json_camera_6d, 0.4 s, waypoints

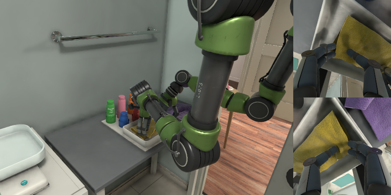R 103 116 1069, -3 91 42, 99 -4 15, 25, tips 0 -20 143, 12 22 145, -12 21 145. L -7 155 969, -5 91 40, 36 -36 86, 26, tips 0 20 143, 12 -23 145, -12 -23 145. Base. Camera 581, 5 -91 -41
{"right": {"position": [0.103, 0.116, 1.069], "rotation": [-0.153, -0.417, 0.896, 0.988, -0.037, 0.152], "gripper": 0.025, "thumb": [0.000, -0.020, 0.143], "index": [0.012, 0.022, 0.145], "middle": [-0.012, 0.021, 0.145]}, "left": {"position": [-0.007, 0.155, 0.969], "rotation": [-0.931, -0.192, 0.310, 0.361, -0.359, 0.861], "gripper": 0.026, "thumb": [0.000, 0.020, 0.143], "index": [0.012, -0.023, 0.145], "middle": [-0.012, -0.023, 0.145]}, "base": [0.000, 0.000, 0.000]}

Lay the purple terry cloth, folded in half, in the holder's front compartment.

{"right": {"position": [0.119, 0.072, 1.064], "rotation": [-0.120, -0.418, 0.900, 0.992, -0.023, 0.121], "gripper": 0.040, "thumb": [0.000, -0.029, 0.146], "index": [0.012, 0.027, 0.147], "middle": [-0.012, 0.028, 0.147]}, "left": {"position": [0.015, 0.114, 0.967], "rotation": [-0.931, -0.197, 0.308, 0.361, -0.353, 0.863], "gripper": 0.039, "thumb": [0.000, 0.029, 0.146], "index": [0.012, -0.028, 0.147], "middle": [-0.012, -0.028, 0.147]}, "base": [0.000, 0.000, 0.000]}
